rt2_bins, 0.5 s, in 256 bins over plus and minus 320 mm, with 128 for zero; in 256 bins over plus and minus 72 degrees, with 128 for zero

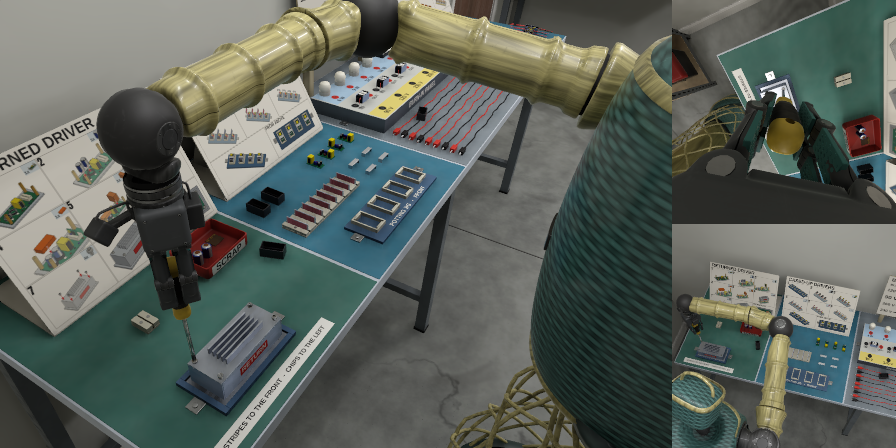R 618 310 219, -1 1 -100, 79 -61 -1, 31. Base. Camera 197 647 726, 37 -69 -62, -87 -49 3

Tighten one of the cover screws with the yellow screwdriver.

0 128 128 126 127 128 78 197 128 128 128
